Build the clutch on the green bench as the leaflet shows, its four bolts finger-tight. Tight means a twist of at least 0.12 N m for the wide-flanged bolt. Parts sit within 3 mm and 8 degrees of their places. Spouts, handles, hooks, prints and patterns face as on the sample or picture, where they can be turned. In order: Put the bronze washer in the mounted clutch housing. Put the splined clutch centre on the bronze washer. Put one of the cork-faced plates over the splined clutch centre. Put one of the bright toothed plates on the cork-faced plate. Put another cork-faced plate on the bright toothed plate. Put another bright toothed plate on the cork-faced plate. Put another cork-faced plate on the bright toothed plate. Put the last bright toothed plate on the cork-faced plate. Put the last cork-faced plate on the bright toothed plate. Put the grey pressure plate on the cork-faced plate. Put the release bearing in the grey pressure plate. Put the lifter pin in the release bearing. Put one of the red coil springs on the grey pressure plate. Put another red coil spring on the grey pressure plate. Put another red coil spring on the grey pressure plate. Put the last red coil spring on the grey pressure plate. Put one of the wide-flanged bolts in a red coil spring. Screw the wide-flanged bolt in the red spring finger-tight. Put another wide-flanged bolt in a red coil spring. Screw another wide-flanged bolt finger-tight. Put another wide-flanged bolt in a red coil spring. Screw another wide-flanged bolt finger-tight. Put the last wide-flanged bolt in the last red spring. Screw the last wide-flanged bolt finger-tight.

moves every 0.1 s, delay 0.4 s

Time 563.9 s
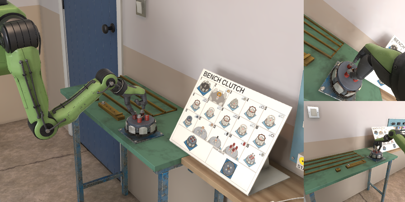C524 R488688661520597513581476554023t510520624i515572625m506543574r490540566e403679607

R511500492t498500500
R512500501t498499500
R505500507500499500500
R497500509500497500500
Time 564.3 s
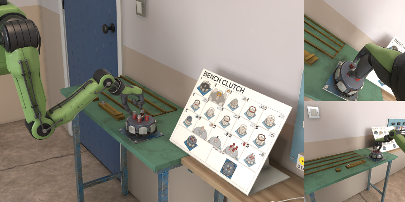C524 R486688660520597513581476553020t517523624i515572625m506543574r490540566e401679606

R492500511500496500500t502501500
R492500512500496500500
R491501505t508503500
R492501496501501500500t508505500
